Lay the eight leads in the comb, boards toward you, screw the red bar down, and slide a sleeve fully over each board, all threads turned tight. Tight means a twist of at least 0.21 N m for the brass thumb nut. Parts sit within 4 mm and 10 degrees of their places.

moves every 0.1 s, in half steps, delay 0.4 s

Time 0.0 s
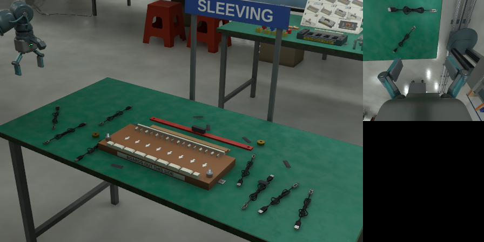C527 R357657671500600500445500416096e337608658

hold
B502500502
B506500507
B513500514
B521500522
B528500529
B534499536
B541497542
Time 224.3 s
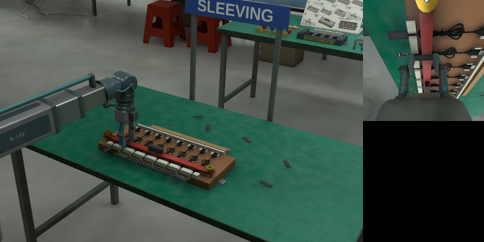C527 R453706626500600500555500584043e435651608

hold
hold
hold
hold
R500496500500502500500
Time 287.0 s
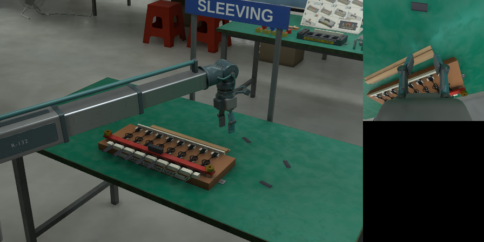C527 R549699643508600504551500414047e521644625

R528560520
R512530508501502498500
hold
hold
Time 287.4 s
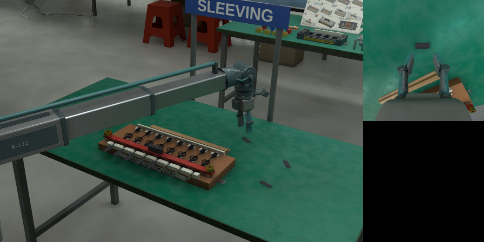C527 R567708655510599504542500409047e539650638

hold
hold
hold
R500512500500500500506
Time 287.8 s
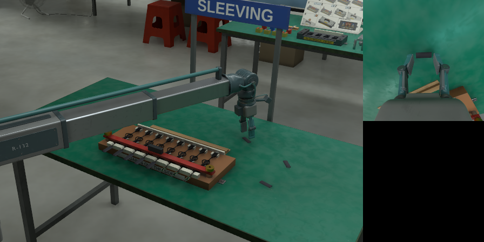C527 R569713657511599505540500408047e542657641

R500524500
R498532499
R500532500
R500522500
R500512500
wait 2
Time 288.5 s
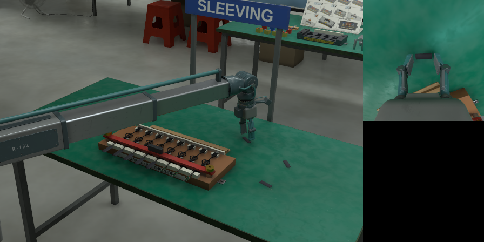C527 R569716657511599505540500408052e542659641

hold
hold
hold
R500500500500500500488
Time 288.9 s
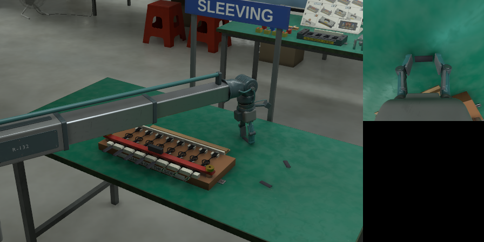C527 R569719657511599505540500408053e542662641

hold
hold
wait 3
R500496500500500500496
R500488500
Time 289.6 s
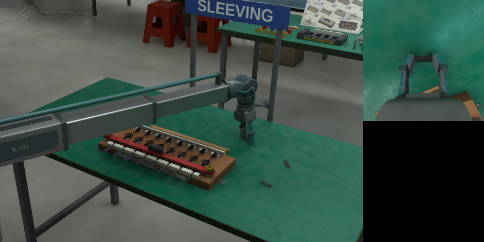C527 R569719657511599505540500408043e542662641

R494476495500502500500
R484460488500506500500
R461450470500514500500
R436448449500524500500
R409450427500534500500
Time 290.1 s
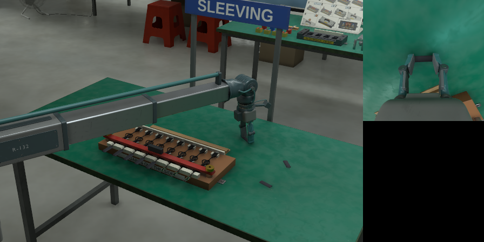C527 R569719657511599505540500408043e542662641

R390454411500542500500
R377458402500548500500
R371466399500550500500
R368470396500552500500
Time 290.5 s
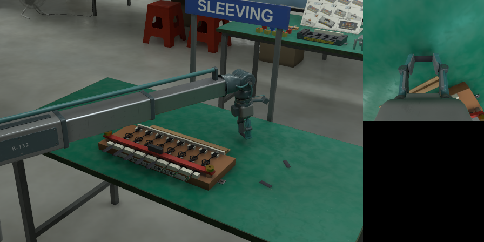C527 R564712653511599504535500406043e537656637

R368474396499552502500
R368480396499552502500
R368488396499550502500
R368496396500550500500
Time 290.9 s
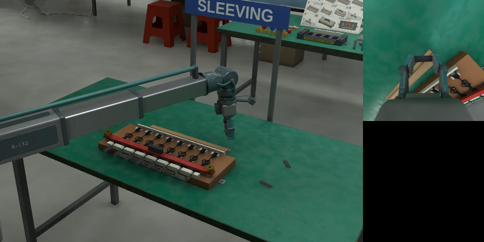C527 R546705639512599502511500401043e519650624

R368502396500550500500
R374506398500550500500
R381510406499546502500
R401512420499540502500
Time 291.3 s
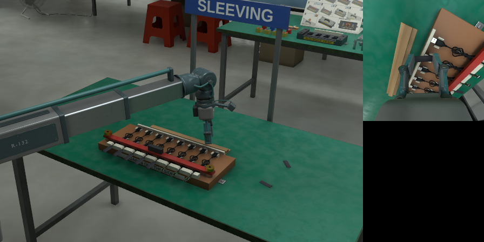C527 R526701622512599498483500401043e498646610

R424514441499530502500
R452518461
R475520479500510500500
R491518491
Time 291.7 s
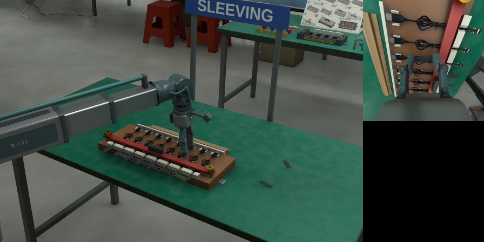C527 R506702606511599495457501410043e478647596

hold
R500506500
hold
hold
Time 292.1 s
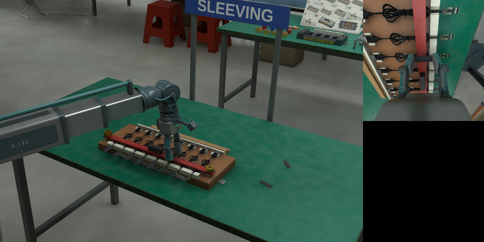C527 R496704598510599494446500416043e469649589

hold
R500500500500500500510
R500500500500500500509
hold
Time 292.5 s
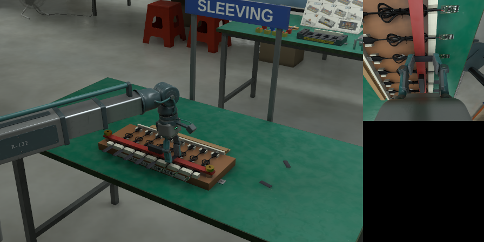C527 R496706598510599494445500416043e469651588

hold
R500496500500498500500
R500490500500494500500
R498486499499478502500
R496486498500454504500
